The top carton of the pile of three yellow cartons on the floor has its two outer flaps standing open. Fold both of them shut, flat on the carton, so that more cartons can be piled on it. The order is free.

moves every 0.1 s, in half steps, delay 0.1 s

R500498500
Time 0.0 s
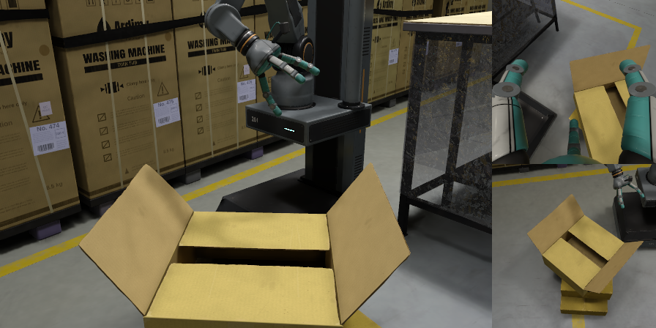C521 R527561532572563471440536428142t500418647i571541647m429541647e509468600

R513506485500508500500
R537518461502520502500
R561528434504530502500
R577530413504538504500
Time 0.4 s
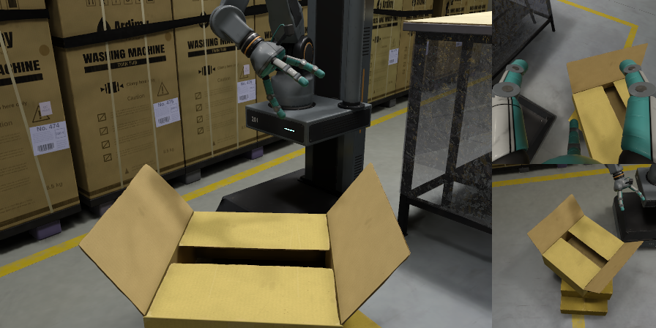C521 R530563528570563467436536432142t500418647i571541647m429541647e511468599

R586528403504542506500
R592522400502544508500
R596516398500544508500
R596514400500542508500
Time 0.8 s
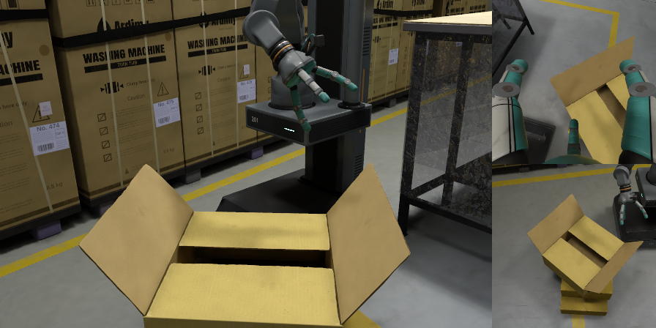C521 R547568508557567452419534453142t500418647i571541647m429541647e522470592

R598512398498542510500
R598512398496542512500
R600512400497542514500
R600516400495542514500
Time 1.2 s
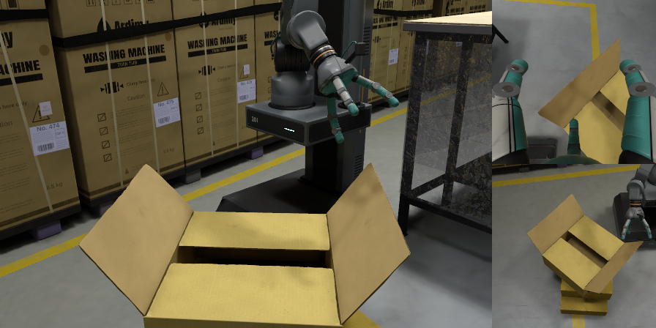C521 R561571492541570441409530471142t500418647i571541647m429541647e532472587

R598522402497540514500
R596532402496540512500
R590546406500540510500
R583564409502540508500
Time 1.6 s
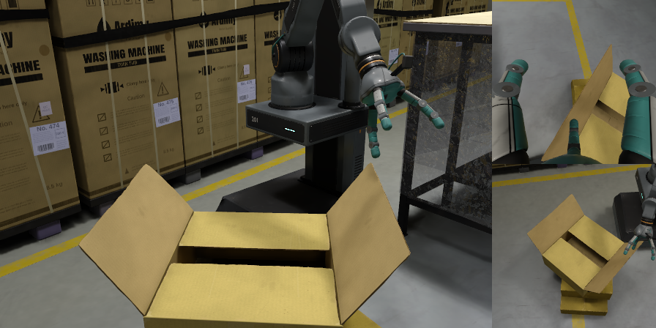C521 R577576476521571433403522493142t500418647i571541647m429541647e546480578

R561580424504538506500
R538594442508534504500
R513592463508530504500
R497584480508526502500
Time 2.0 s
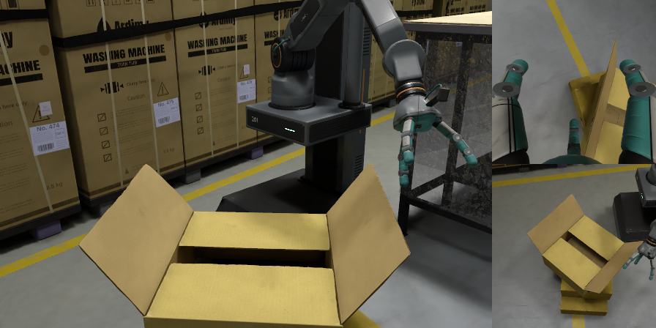C521 R586591464504575433403518515142t500418647i571541647m429541647e560496566

R492558492506520502500
R494532498
R496510500
hold
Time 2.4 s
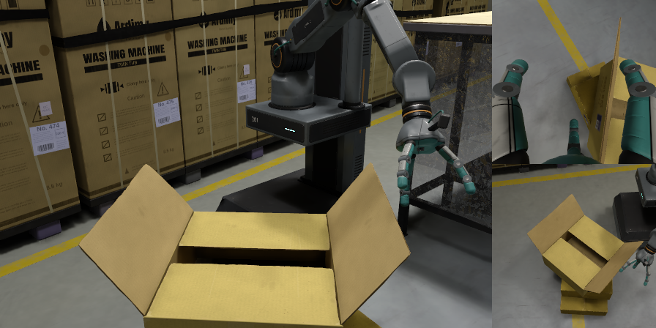C521 R585601462496577436405517526142t500418647i571541647m429541647e564506561

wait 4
R498496502
hold
hold
hold
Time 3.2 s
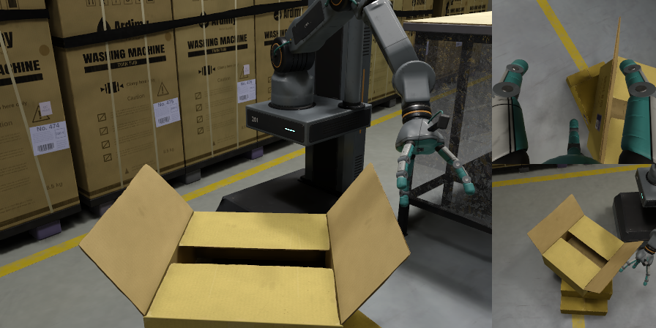C521 R585601462496577436405516526142t500418647i571541647m429541647e564506561

R468496501502506500500
R436492502502512500500
R406478504502518500500
R394464506500522500500
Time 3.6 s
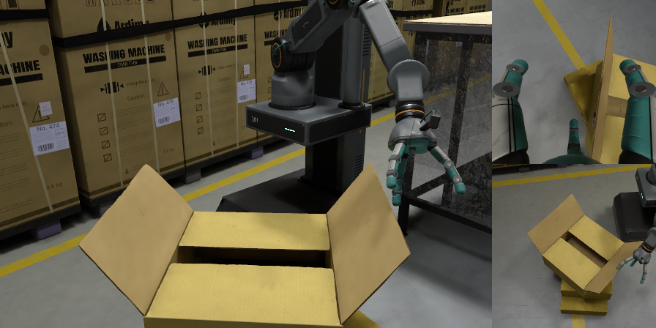C521 R579600462493577437406516530142t500418647i571541647m429541647e562505561

R386456508500524500500
R378458509502526500500
R374468509502528500500
R372478509502528500500
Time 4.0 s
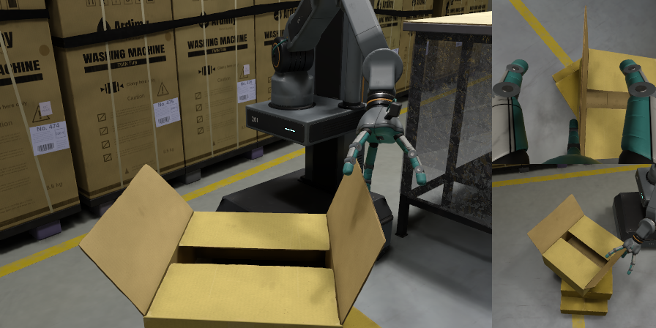C521 R559594463485578439411517543142t500418647i571541647m429540647e553499563

R372490511502528500500m500501500
R370500511502528500500
R372514511500528500500m500502500
R374528511500528500500
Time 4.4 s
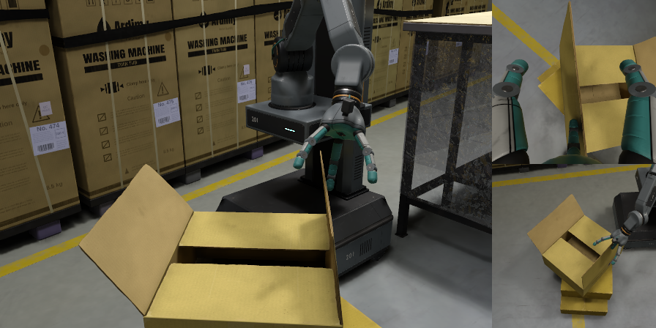C521 R536593465475578443420517557142t500418647i571541647m429540647e544495563

R380544511500526502500
R388558510500526502500
R398572512500524502500
R408584512500522500500
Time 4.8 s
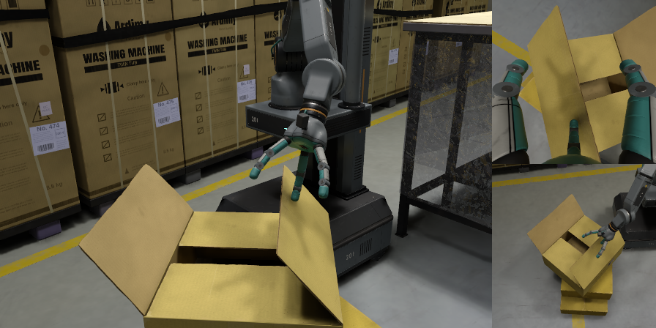C521 R516601467467578448430516569142t500418647i571541647m428541647e536499560

R426590509500518500500
R442590506500516500500m501501500
R462580505500512502500m501500499
R474568505498508502500
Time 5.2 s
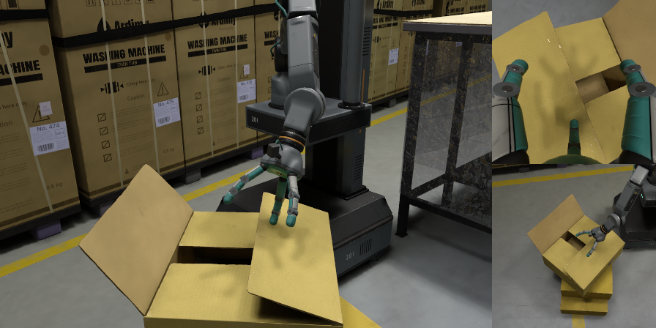C521 R504616468461579452438516577142t500418647i571541647m429542647e530509554

R486554503498504502500
R492542502498504500500
R496526502
hold
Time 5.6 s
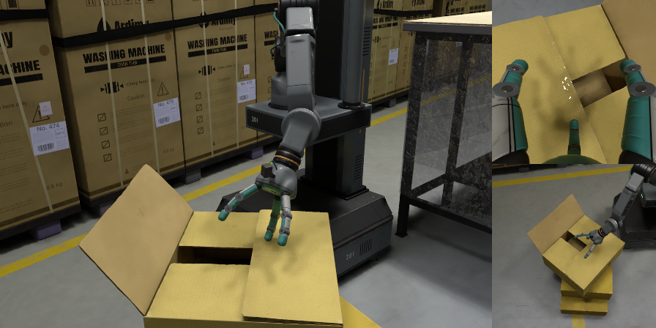C521 R501626469459578453441516579142t500418647i571541647m430541646e528517549

R500502500500500500500m499500501
hold
hold
hold
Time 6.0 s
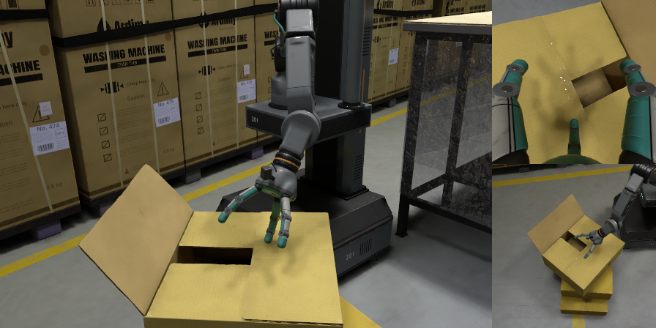C521 R501626469459579453441516579142t500418647i571541647m430541647e528517549

R478470503496498498500m498500499
R456440506492496494500
R430410509486494493500
R416404513486494491500
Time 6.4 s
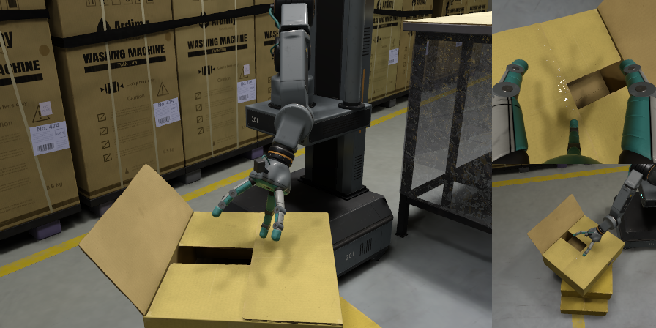C521 R495619469462578450440521577142t500418647i571541647m429541647e524511553

R405404516486496491500
R397408516486498491500
R391412516486500493500
R389416516486500493500
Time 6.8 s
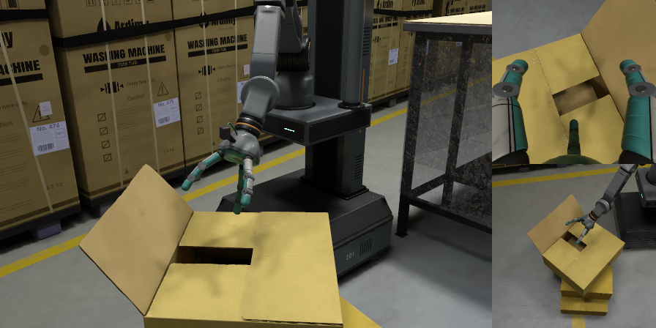C521 R478603471467575443440530574142t500418647i571541647m429541646e512500561

R387420516488498492500
R383424517488498490500
R380428515488498490500
R377432517490498488500
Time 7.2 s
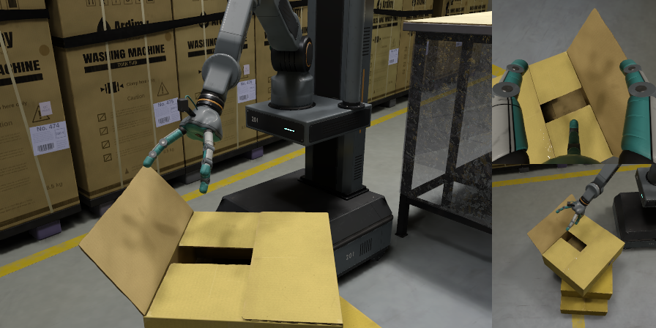C521 R461592473471572438441538571142t500418647i571541647m429541646e504496567

R375436517492498488500
R373440519496498488500
R371450517498500490500
R369458517498500492500
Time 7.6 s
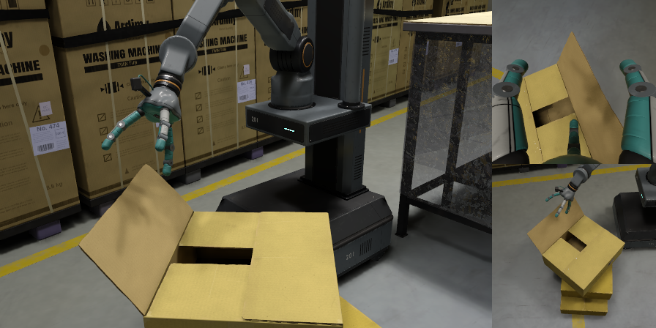C521 R440581476477571434443545569142t500418647i571541647m429541646e492495574

R367476517498502494500
R369494519498504496500
R383532517500506496500
R402566514
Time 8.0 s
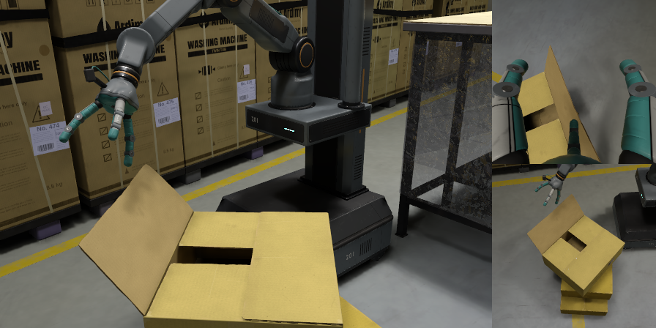C521 R417578479479572434446547569142t500418647i571541647m429541646e479502576

R438592508504504496500
R470598505504502496500
R496590502504500496500
R506576500504500498500
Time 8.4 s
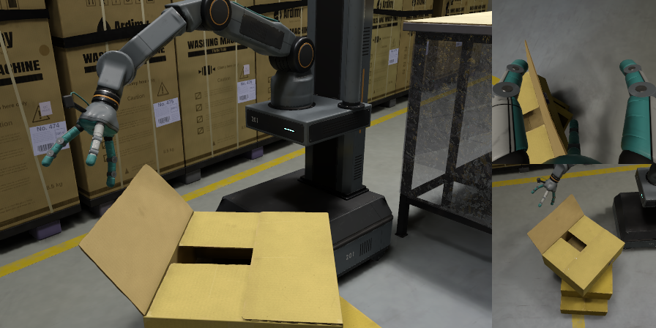C521 R407595480480574436448547571142t500418647i571541647m429541646e469519573

R508548500
hold
hold
hold
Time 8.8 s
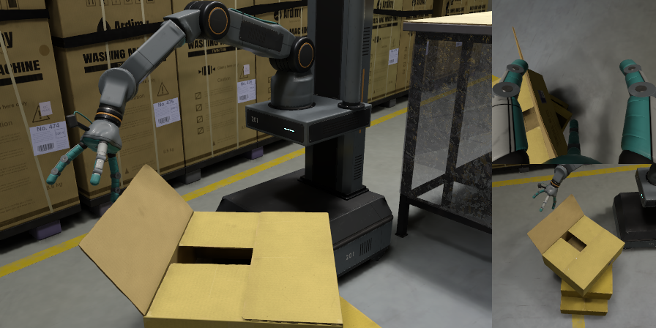C521 R408602480480575437449547572142t500418647i571541647m429541646e469522572

hold
hold
hold
R502496502
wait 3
R530492497500494500500
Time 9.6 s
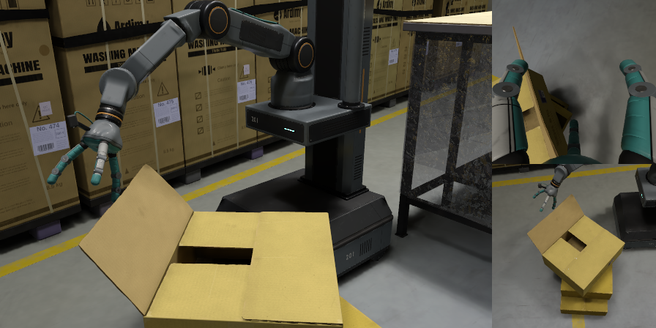C521 R408602480480575437449547572142t500418647i571541647m429541646e469522572

R560484494502488500500
R588470489502484500500
R600460488502482498500
R612456486502478498500
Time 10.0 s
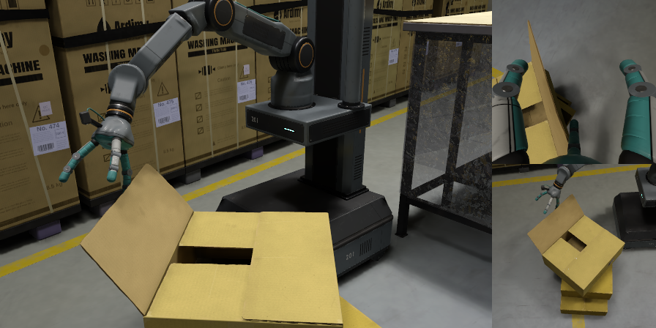C521 R418599478484575436444546569142t500418647i571541647m429541646e473517572

R618460485504476498500m500499500
R622472485504476500500
R624482485504476500500
R624494485502476500500
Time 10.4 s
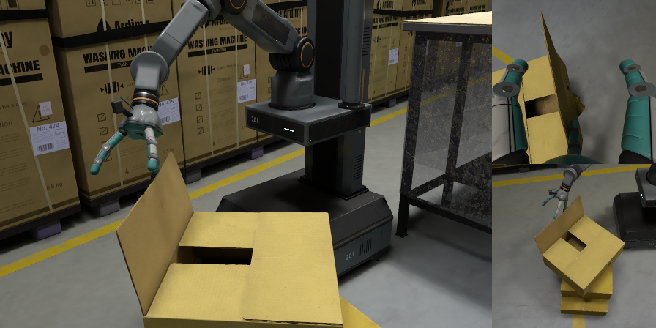C521 R438593475493577436435545561142t500418647i571541647m430541647e481506571

R624504485502474498500
R622518487502474498500
R620530487502474498500
R614546488502476498500
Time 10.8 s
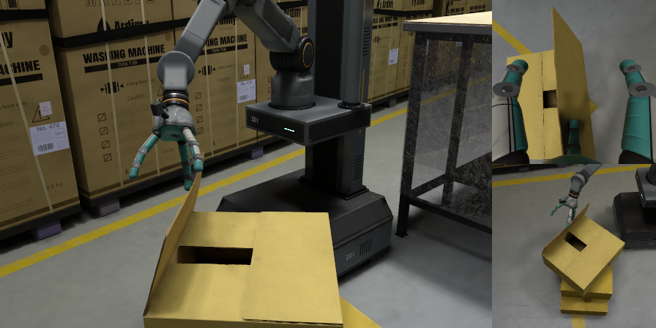C521 R462595472504578437426544550142t500418647i571541647m430541647e491501568

R606560490502476500500m498500500
R596574492500478500500
R586584493500480500500
R570590495500482498500m499499500
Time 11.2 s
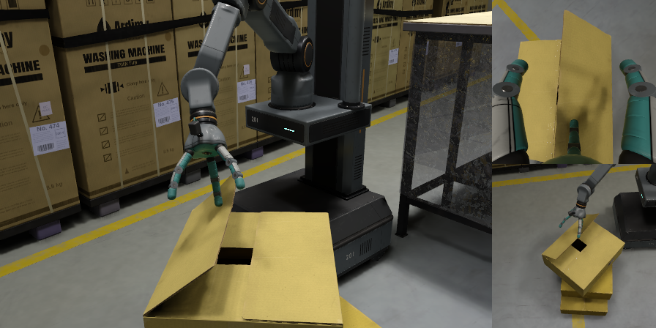C521 R478606471511578439420544541142t500418647i571541647m429541647e496504564

R554586496500486498500
R536574499500488500500
R524564499500492500500
R512550500500494500500
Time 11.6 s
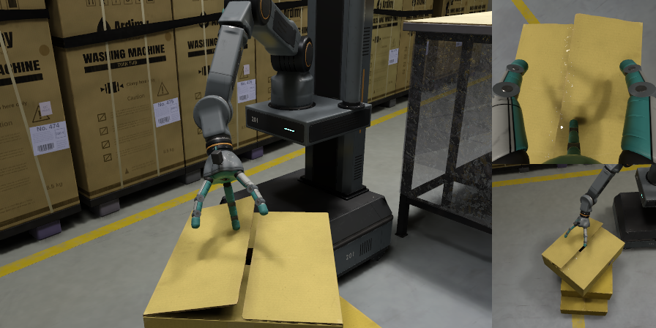C521 R487620470517578440417544534142t500418647i571541647m428541647e498513558

R508540500
R504524500m501500500
hold
hold
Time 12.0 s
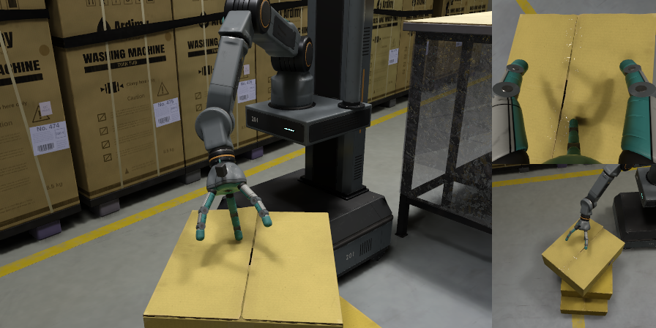C521 R489626470518579441416543533142t500418647i571541647m430540647e497518556

hold
Rm497502498
hold
R500490498m496503498
R502462500m495503498
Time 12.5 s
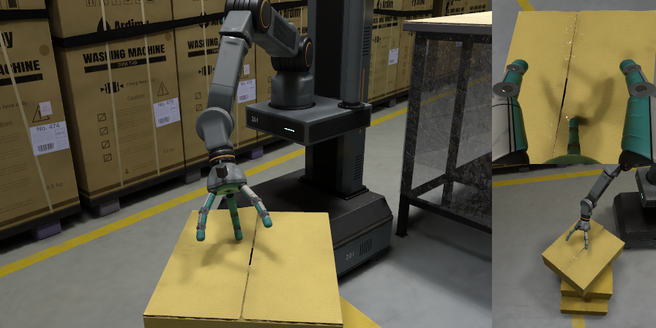C521 R489626471517580442416543534142t500418647i571541647m432539647e497518556

R502428510m495504498
R505400522m499501500
R507392538m501499501
R512394552
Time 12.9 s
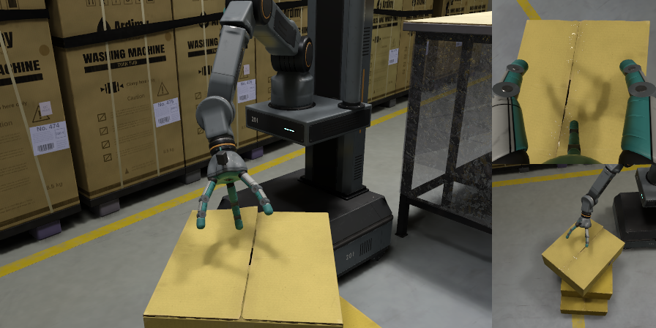C521 R489617472518579441416544533142t500418647i571541647m427542645e499511559

R514400563
R517406571
R517416573
R517428573
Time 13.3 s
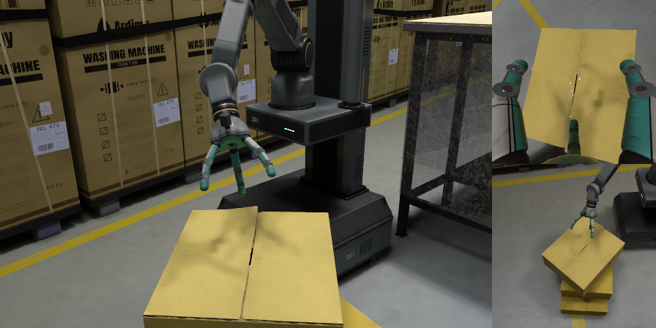C521 R492600481517578440416544533142t500418647i571541647m429541647e502494569

R514446557
R509470536
hold
hold
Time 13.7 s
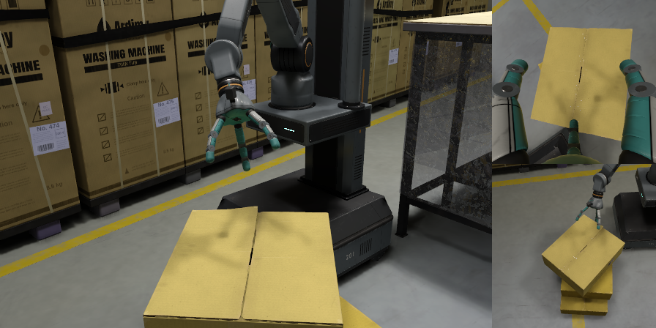C521 R494590491517578440416544533142t500418647i571541647m429541647e505484578

hold
hold
hold
hold
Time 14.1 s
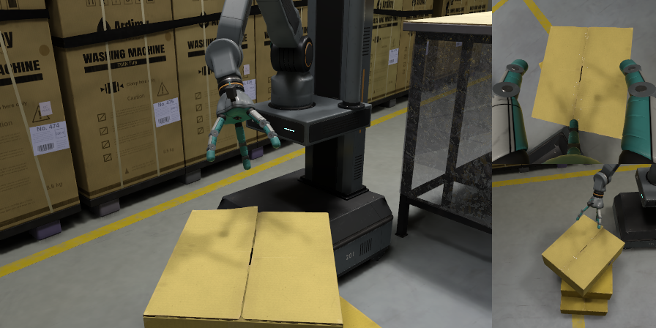C521 R494590492518578440416544533142t500418647i571541647m429541647e505483579

hold
hold
hold
hold
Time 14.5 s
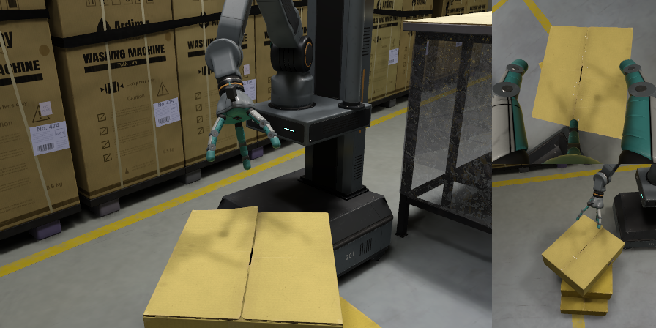C521 R494590492518578441416544533142t500418647i571541647m429541647e505483579

hold
hold
hold
hold
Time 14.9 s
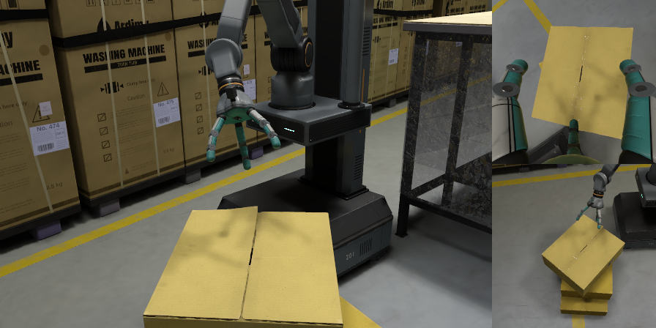C521 R494590492518578441416544533142t500418647i571541647m429541647e505483579

done
